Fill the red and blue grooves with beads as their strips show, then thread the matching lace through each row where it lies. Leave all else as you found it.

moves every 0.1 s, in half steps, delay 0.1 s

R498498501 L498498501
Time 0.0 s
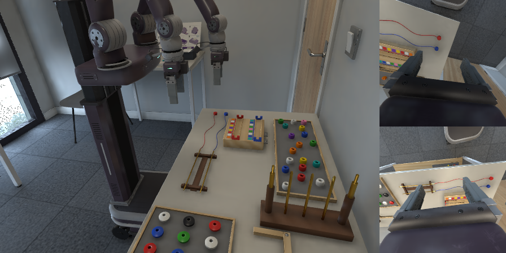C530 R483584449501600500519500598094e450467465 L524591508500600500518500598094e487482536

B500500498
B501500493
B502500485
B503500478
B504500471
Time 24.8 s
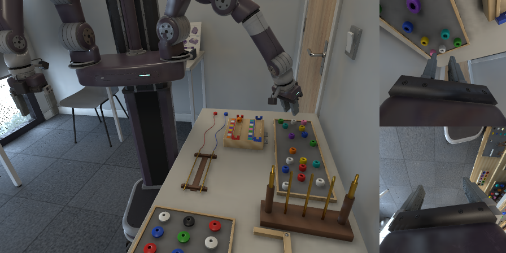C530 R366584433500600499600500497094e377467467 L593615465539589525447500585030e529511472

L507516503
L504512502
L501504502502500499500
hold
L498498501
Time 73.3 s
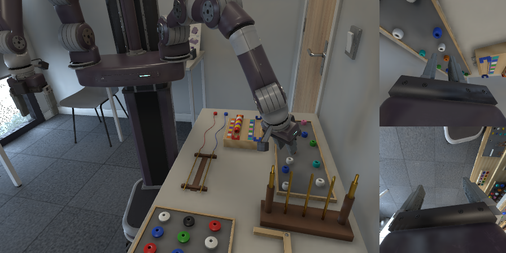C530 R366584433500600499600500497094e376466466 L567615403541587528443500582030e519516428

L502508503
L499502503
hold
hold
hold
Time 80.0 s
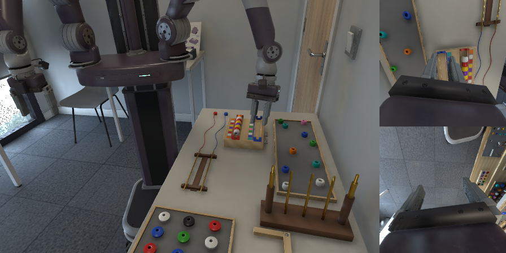C530 R366584433500600499600500497094e376466466 L552606430488598482416500554030e531489461

L553508468527518479500
L553512468531520474500
L550516470534524471500
L547520474537526464500
L545524478538528459500
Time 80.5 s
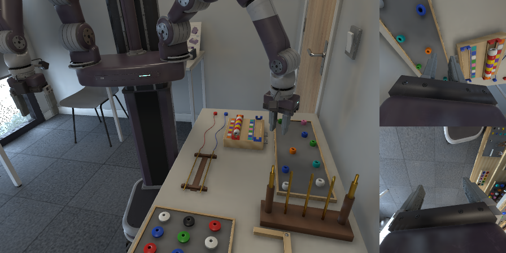C530 R366584433500600499600500497094e376466466 L566609420509599511428499570030e531497447

L538526482534528459500
L529526490527524463500
L520524495519516473500
L512520500508508486500
L505514504
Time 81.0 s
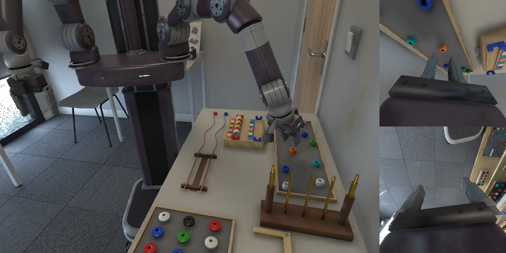C530 R366584433500600499600500497094e376466466 L575616416542586529443500582030e525512434

L501508506
hold
L499500503
hold
hold
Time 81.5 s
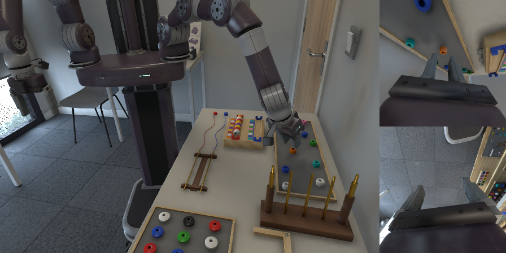C530 R366584433500600499600500497094e376466466 L576618416543586529444500583030e525514434

hold
L500512504
L504528507
L506534506
L508530505
L504522507
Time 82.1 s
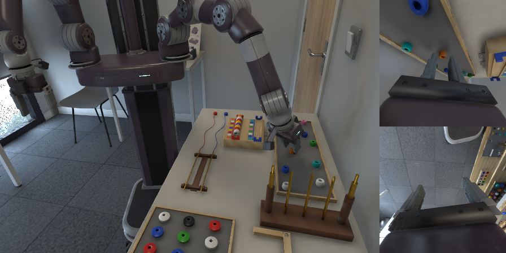C530 R366584433500600499600500497094e376466466 L577623417543586529444500583030e527519433

L500512504
L499504503
L499500503500500500488
hold
hold
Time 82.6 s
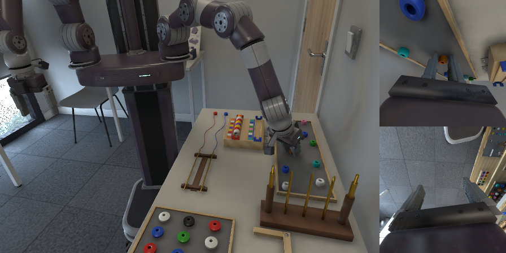C530 R366584433500600499600500497094e376466466 L577627417543586529444500583021e527522433

hold
L498496501
L495484503498498504500
L491472505493494509500
L485466509485486518500
L475464513478480529500
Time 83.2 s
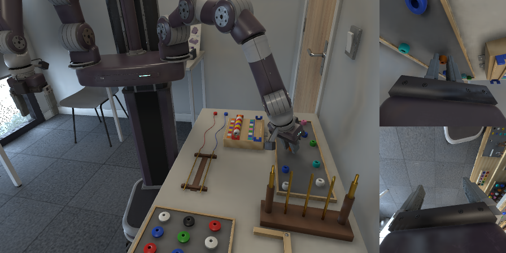C530 R366584433500600499600500497094e376466466 L576624418538589527441500581021e528519434

L466464513470476536500
L459466517466474537500
L454470521467476534500
L448472522467478531500
L446476523470478527500
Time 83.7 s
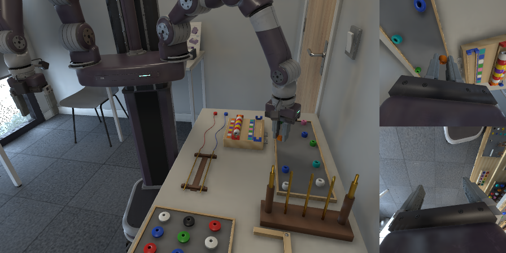C530 R366584433500600499600500497094e376466466 L566615422505600505425500566021e533503445

L444478524472480524500
L444480524475482520500
L446484523475484517500
L447488525477486516500
L447490525477488516500
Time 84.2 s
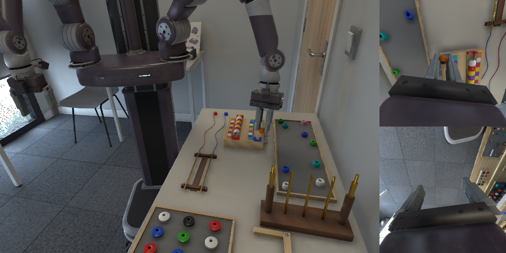C530 R366584433500600499600500497094e376466466 L552611428488597479415500552021e534493457

L450492521476486514500
L452494522473484514500
L452496522468482517500
L456498520462480518500
L464502514464480514500
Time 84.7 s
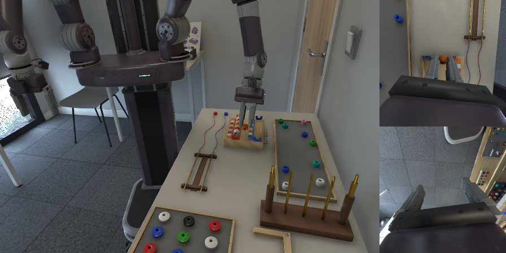C530 R366584433500600499600500497094e376466466 L539610434480586453408500539021e532493469

L472504512471484510500
L477506509476488507500
L484508508483492506500
L490514506490494503500
L494518506498498501500
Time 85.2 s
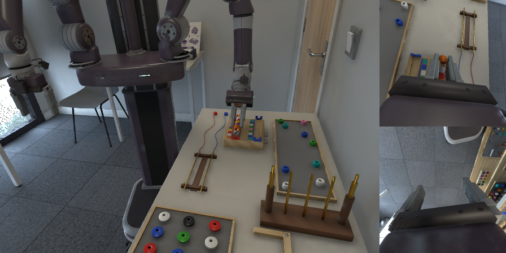C530 R366584433500600499600500497094e376466466 L533612437480571432404500527021e534502479

L498514504
L499508503
hold
L498500501
hold
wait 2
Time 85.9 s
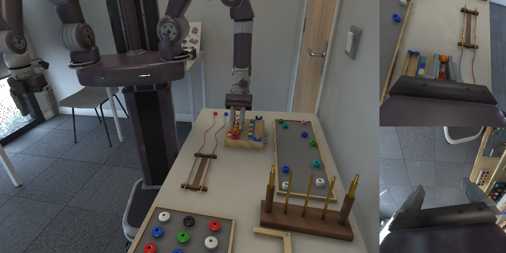C530 R366584433500600499600500497094e376466466 L533615437481571432404500527021e535505479

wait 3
L499500498
hold
L498498501
hold
hold
L500502500
L500506500
L499508503
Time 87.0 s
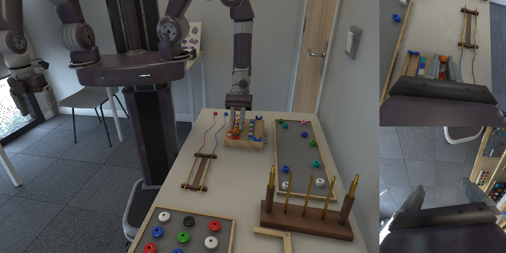C530 R366584433500600499600500497094e376466466 L533615437481571432404500527021e535506479

L499510503
L499510503
L499510503
L500508504
hold
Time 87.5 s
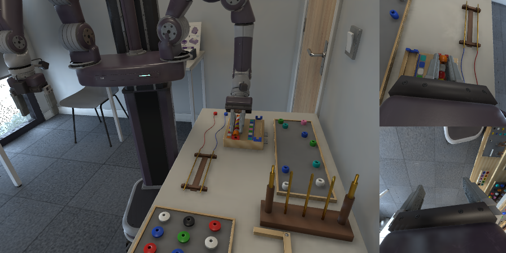C530 R366584433500600499600500497094e376466466 L533618437480571432404500527021e536509479

hold
hold
hold
L498500501500500500509
hold
hold
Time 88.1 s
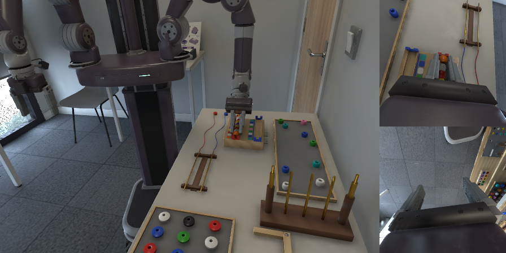C530 R366584433500600499600500497094e376466466 L533619437481571432404500527030e537509479

hold
L501490502
L504478502502500499500
L509466504511500496500
L519460508525500492500
